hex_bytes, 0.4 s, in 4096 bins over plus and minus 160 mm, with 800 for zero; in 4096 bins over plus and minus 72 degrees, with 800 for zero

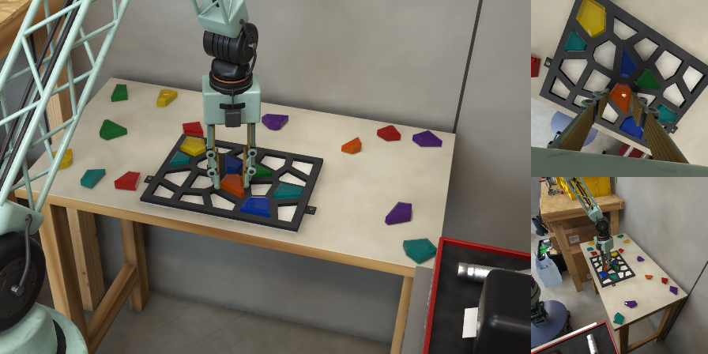R -54 1040 1387, 0 100 0, 99 0 10, 52. Camera 1935, 1 60 80, 100 -2 0

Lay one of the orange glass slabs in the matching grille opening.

7FD7FA8218008008009EE
